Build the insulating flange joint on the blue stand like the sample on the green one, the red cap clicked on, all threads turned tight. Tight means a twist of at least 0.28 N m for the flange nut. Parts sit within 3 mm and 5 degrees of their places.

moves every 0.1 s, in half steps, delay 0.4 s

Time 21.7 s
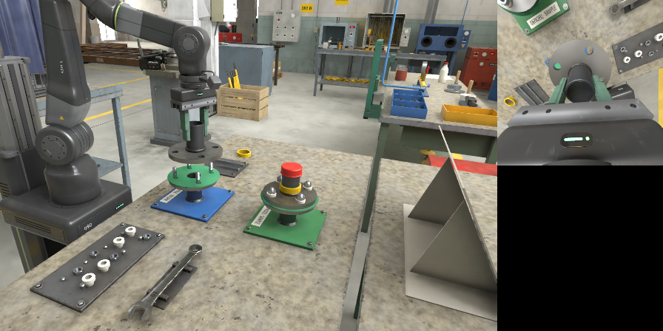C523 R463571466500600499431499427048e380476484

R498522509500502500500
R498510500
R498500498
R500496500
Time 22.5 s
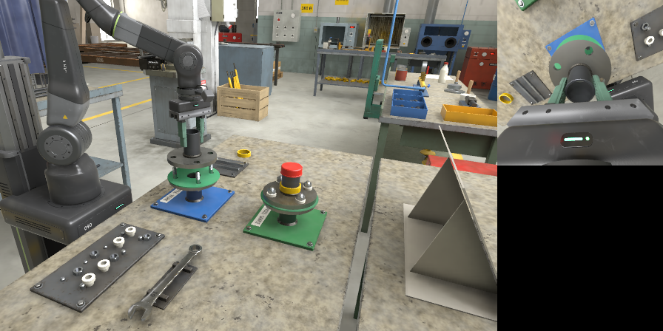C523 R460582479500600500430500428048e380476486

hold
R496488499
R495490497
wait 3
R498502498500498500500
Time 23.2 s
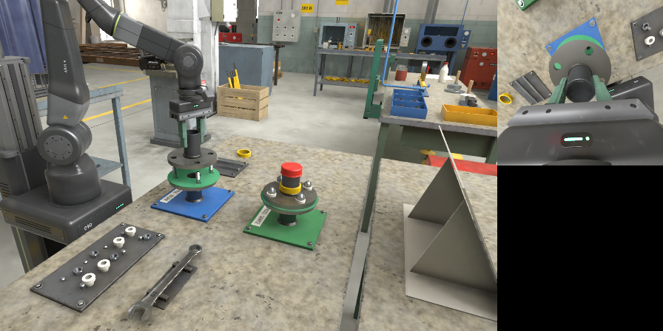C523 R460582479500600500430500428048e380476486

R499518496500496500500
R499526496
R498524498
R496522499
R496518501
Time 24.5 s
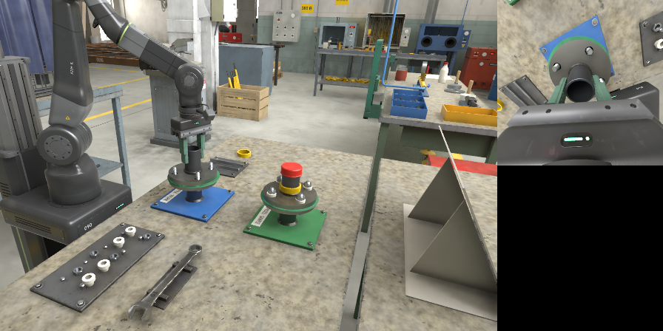C523 R460594478500600500432500427048e388477487

R498496500
R496496501
R496498501
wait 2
R498492498
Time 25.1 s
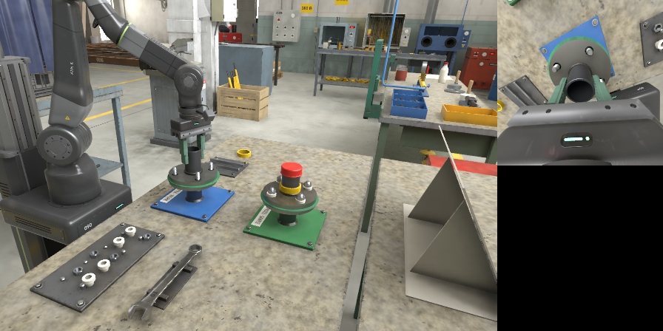C523 R460595478500600500432500427048e388477487

R498486498
R498486500
hold
R498492500
R498496498
hold
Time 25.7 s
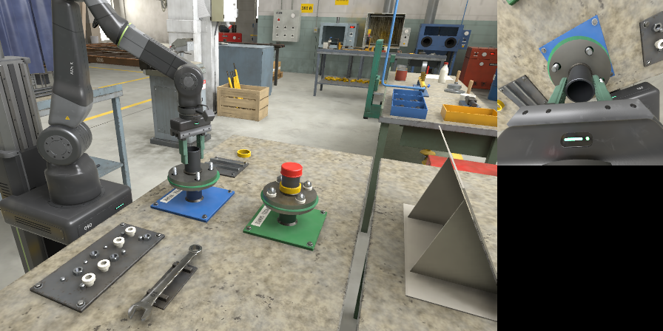C523 R460594478499600500432499427048e388477487

R498496500500500500500
hold
hold
R498490500
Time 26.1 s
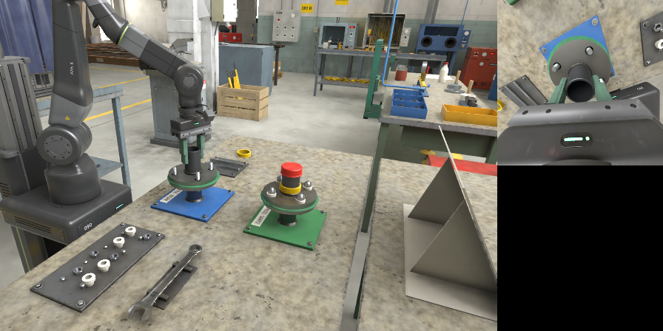C523 R460594478500600500432500427048e388477487

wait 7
R498500498500500500514
hold
hold
hold
R498494500
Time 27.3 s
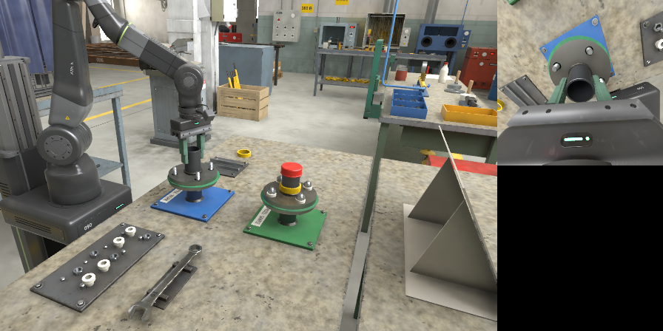C523 R460594478500600500432500427048e388477487

R498476500
R498458498
R495444495
R489440488
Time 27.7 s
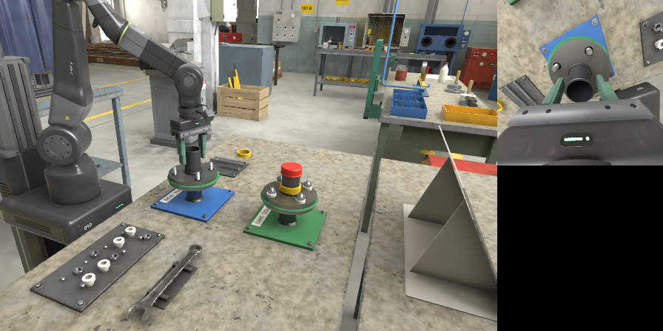C523 R460594478500600500432500427062e388477487

R474446467
R458460444500500500473
R446488424
R442514415
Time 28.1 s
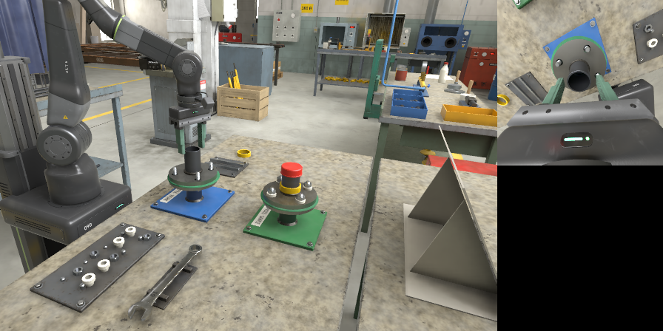C523 R459583477500600500432500427062e380476485

R444534414
R446548416
R449558419
R452564423
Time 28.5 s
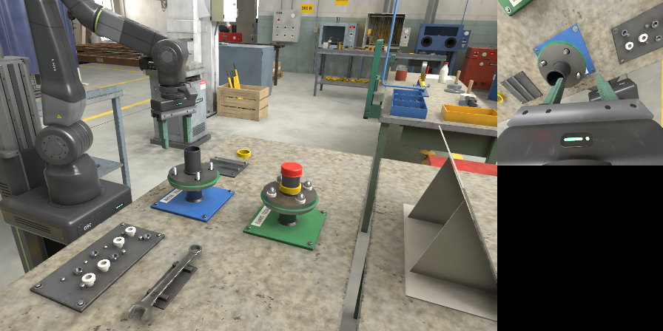C523 R448580462500600501432501427060e370475484

R453568427
R455572430
R461578437
R468582448
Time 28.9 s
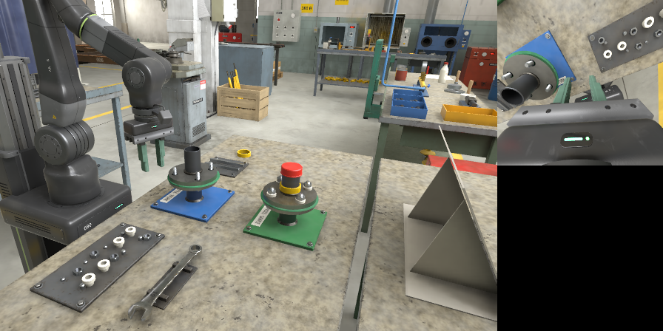C523 R436591444500600501432501427035e374475481

R478572468
R490556484
R497536495
R498520500
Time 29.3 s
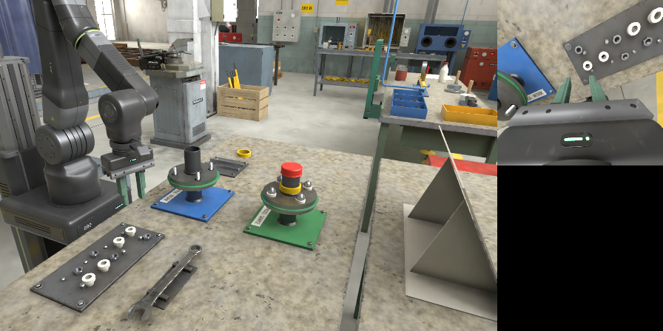C523 R428608431500600501432501427035e387478472

R498510502
R500506502
R500502500
hold
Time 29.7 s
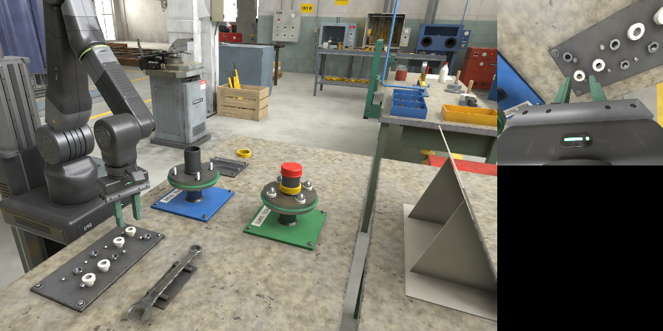C523 R426617429500600500432500427035e395480467

hold
hold
hold
hold
R500500502
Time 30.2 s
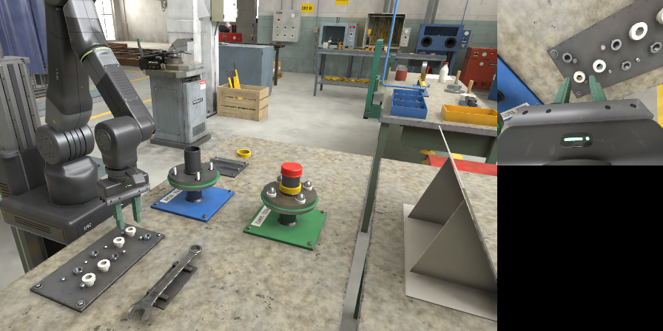C523 R426618429500600500432500427035e395481466

hold
R500500502
hold
hold
R498514500
R498528502
R498526502
R498514500
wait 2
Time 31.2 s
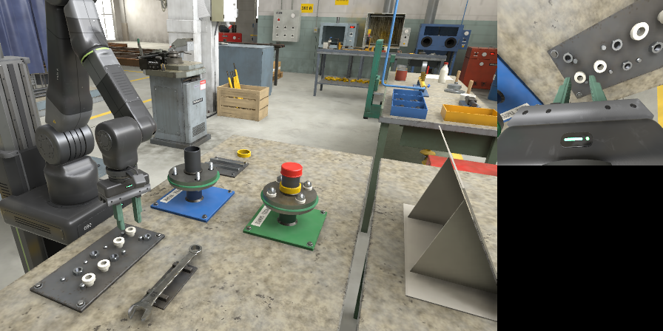C523 R426620429500600500432500427035e399482465

R500500502500500500465
hold
hold
R498498500
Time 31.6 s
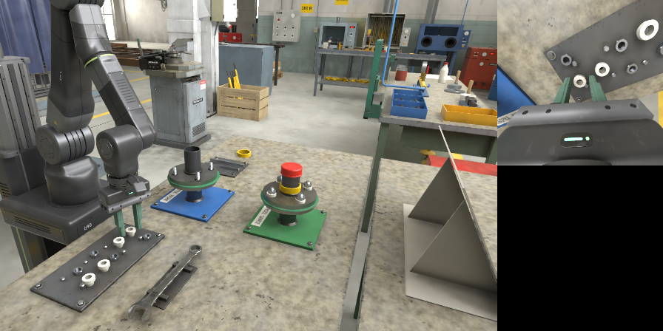C523 R426623429500600500432500427035e400483463

hold
hold
hold
hold
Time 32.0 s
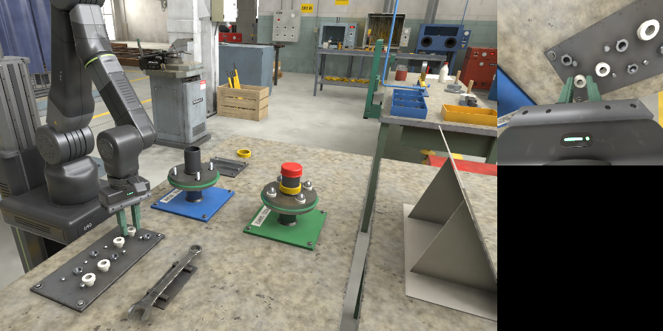C523 R427623429500600500432500427024e401483463

R500474502
R502446508
R508424525500494500500
R518412541500490500500
R525410556500486500500
R527414566500484500500
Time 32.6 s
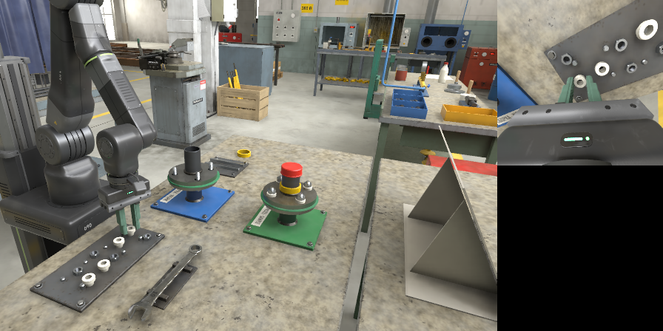C523 R427619429500600500432500427023e395480467

R531420571502484500500
R531426575502484500500
R535436580502484500500
R538448586502484500500
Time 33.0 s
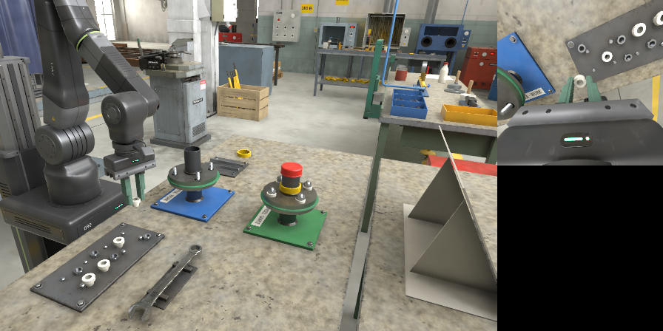C523 R431600439500600499438499421023e377476480

R541474589502486502500
R540500587502488502500
R532526567
R521540540
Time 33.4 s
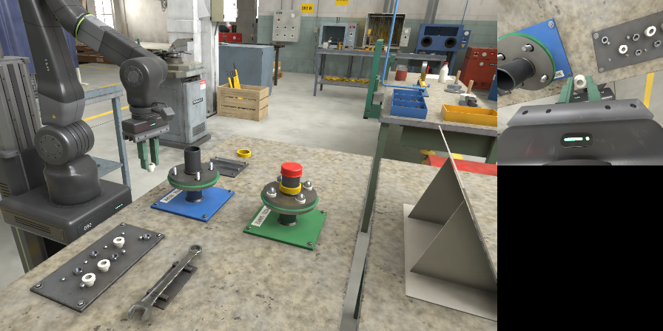C523 R438585456500600499448500415023e366475484

R510540518
R501528506
R498516500500500498500
R500508500
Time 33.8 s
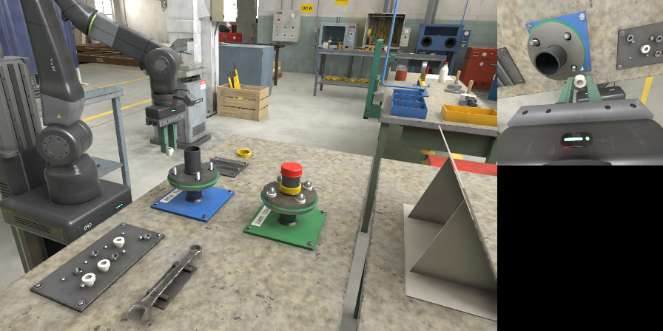C523 R446586472499600500454500411023e372475484

R500504500
hold
hold
hold
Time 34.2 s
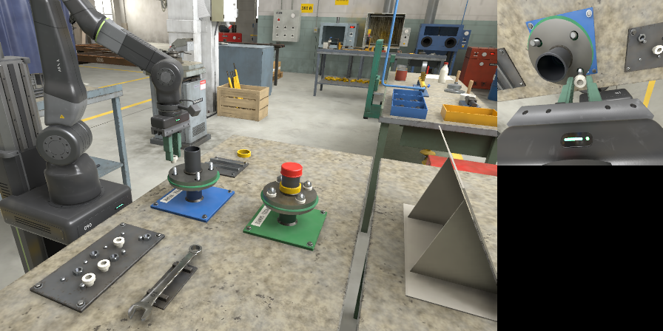C523 R447592474500600500454500411023e375475485

hold
R500514498
R502526498
R502530500
R500530500
R498532500
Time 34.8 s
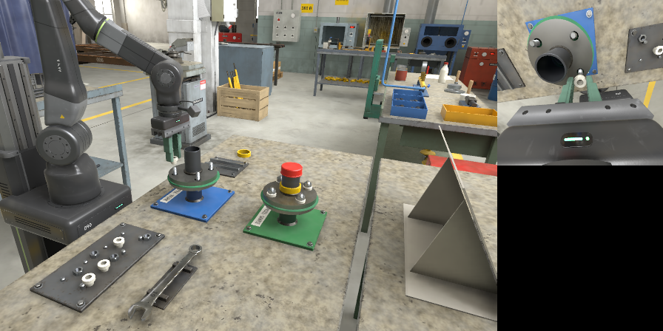C523 R447592474500600500454500411023e376475485

R498530500
R500522500
R500512500500496500500
R498510500500474500500
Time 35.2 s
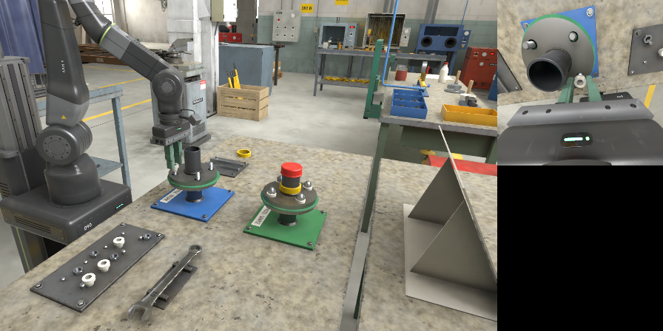C523 R447599473500600500454500411023e382476485

R498510500500452500500
R498508500500442502500
R500506500500444502500
R500504500500466500500
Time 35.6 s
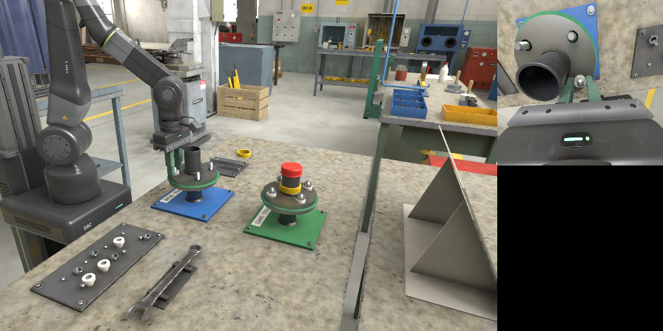C523 R447603473500600500457500410023e385477485

R498504498500488500500
hold
hold
R500500500
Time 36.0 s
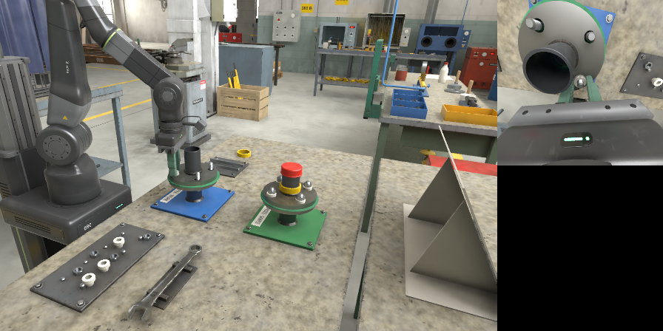C523 R447603474500600500495500400023e385477485

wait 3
R500500498500500500510
R500500498500500500507
hold
R498500500
hold
hold
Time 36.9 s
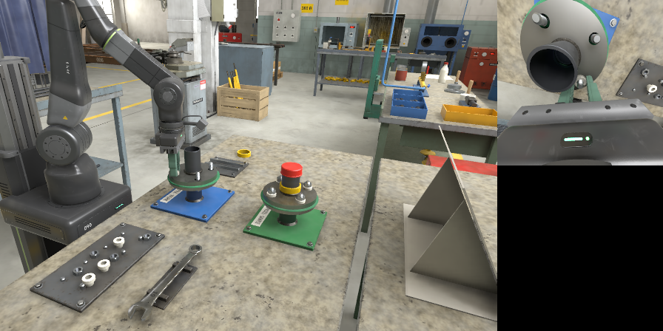C523 R447603473500600500498500400023e385477485

R500498500
R500482500
R498460498
R491444486
R480438468
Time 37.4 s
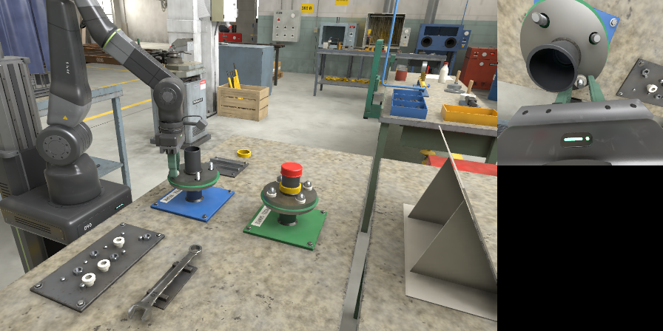C523 R447603473500600500498500400030e385477485

R470452441
R461474417500500500504
R457496403
R457514399
